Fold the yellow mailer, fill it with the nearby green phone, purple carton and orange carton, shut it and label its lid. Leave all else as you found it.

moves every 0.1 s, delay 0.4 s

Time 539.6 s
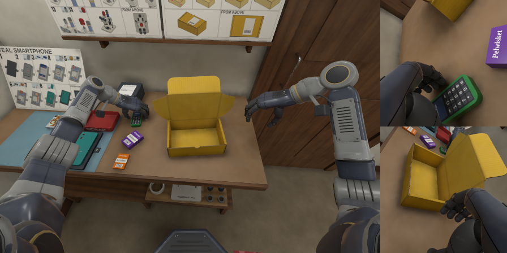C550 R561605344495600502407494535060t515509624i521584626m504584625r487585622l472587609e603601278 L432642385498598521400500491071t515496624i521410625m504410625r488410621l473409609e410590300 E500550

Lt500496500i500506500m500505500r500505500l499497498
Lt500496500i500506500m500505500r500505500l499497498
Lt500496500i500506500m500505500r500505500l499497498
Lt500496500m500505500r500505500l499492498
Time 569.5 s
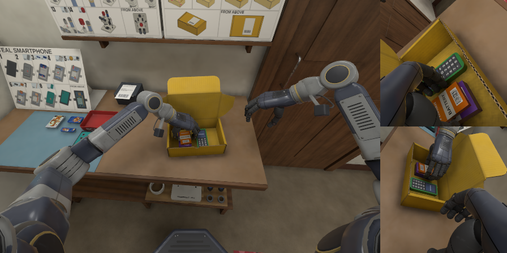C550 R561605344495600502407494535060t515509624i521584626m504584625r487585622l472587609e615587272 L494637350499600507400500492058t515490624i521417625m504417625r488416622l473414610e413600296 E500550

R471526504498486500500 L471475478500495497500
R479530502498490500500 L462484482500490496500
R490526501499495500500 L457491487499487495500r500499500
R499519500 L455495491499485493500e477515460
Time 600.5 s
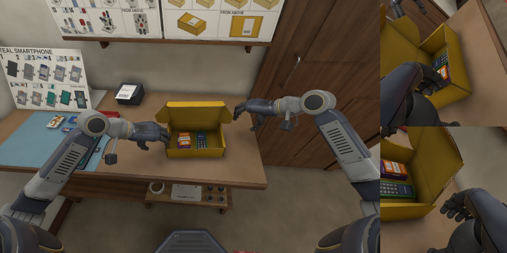C550 R553614352484598513424479561060t515509624i521585626m504585625r487585621l473587609e612597267 L464625331507598517403511476061t515491624i521416625m504414628r488415622l472413610e392608263 E500550

R491490512502504504500 L480481526496489496500
R491491511502504503500e498495509 L492485530499488494500
R490491508501503503500 L502488533502487493500
R489492505501503503500 L508489535505486492500
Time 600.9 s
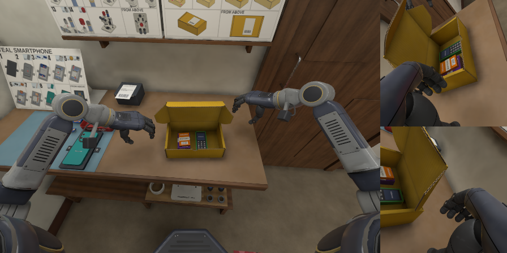C550 R550609358480597515428475565060t515509624i521585626m504585625r487585621l473587609e611595272 L451614336506600508407508463059t515491624i521416625m505417626r488415622l472413610e387598267 E500550

R488494502 L515490534505487492500
R486496498 L522490530505488493500e509499517
R485497496 L530490523505490494500
R485498494 L537490515504492495500
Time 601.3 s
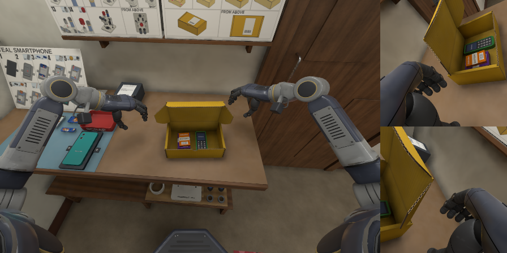C550 R546605363476595518433470568060t515509624i521585626m504585625r487585621l473587609e610594275 L449607350514599509417517446060t515491624i521416625m504416626r488415622l472413610e389597273 E500550

R485498493 L539494502502495497500
R485498493 L536499490
R490499496 L523501490501500499500
R496499498
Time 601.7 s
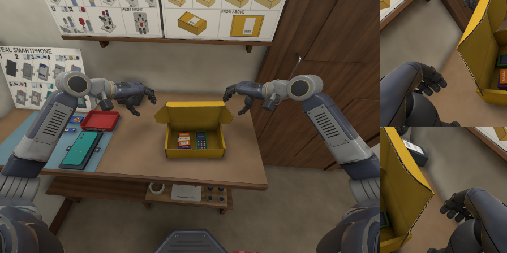C550 R539603363476595519434470568060t515509624i521585626m504585625r487585621l473587609e609593277 L460603363522596518430528435060t515491624i521416625m504416626r488415622l472413610e394596281 E500550

hold
hold
hold
hold
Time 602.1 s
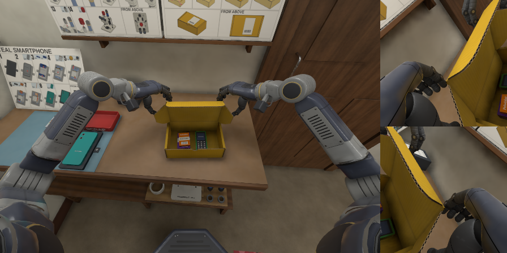C550 R534603361476595519434470568060t515509624i521585626m504585625r487585621l473587609e608593278 L472602361524595519432531433060t515491624i521416625m504416626r488415622l472413610e397598283 E500550

hold
R501499498
hold
R500499498
hold
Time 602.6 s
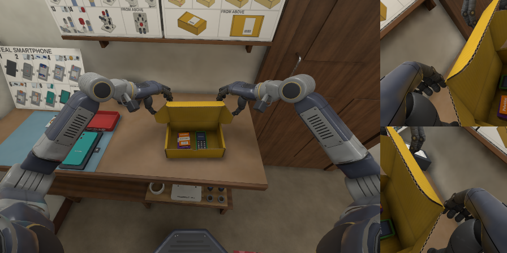C550 R534603361476595519434469568060t515509624i521585626m504585625r487585621l473587609e608593278 L472602361524595520432531433060t515491624i521416625m504416626r488415622l472413610e397598283 E500550

hold
R495501496497504501500e501496501 L501500496497495499500e498497500
R491502493495507501500 L501502493494490499500
R491502491498506501500 L504503489497491499500
R492502490502503501500 L508503487501494499500
